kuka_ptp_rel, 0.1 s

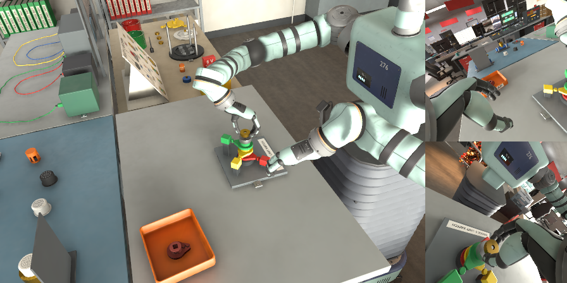R joints 80 28 -52 68 157 -131 -43, 476 -41 129, 0 1 -100, -86 51 1, 26, tips 13 20 105, 20 59 105, 6 59 105. L joints 59 79 -41 131 87 -78 105, 463 186 190, 3 -39 -92, -100 -9 0, 48, tips 13 -8 105, 20 -70 106, 5 -70 106. Torso joints 250. Base. Camera 736 682 754, -16 -74 -65, -96 27 -7

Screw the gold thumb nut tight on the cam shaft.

R: PTP_REL {A1 0.03, A2 -0.04, A3 -0.01, A4 0.02, A5 -0.02, A6 0.03, A7 0.05}
R: GRIP(7.9)
R: SET_thumb({thumb_x 2.1, thumb_y 13.4, thumb_z -7.0})
R: SET_index({index_x -1.0, index_y -7.0, index_z -2.9})
R: SET_middle({middle_x 0.0, middle_y -6.3, middle_z -3.0})
L: PTP_REL {A1 -0.10, A2 0.11, A3 0.07, A4 0.04, A5 0.00, A6 0.13, A7 -0.08}
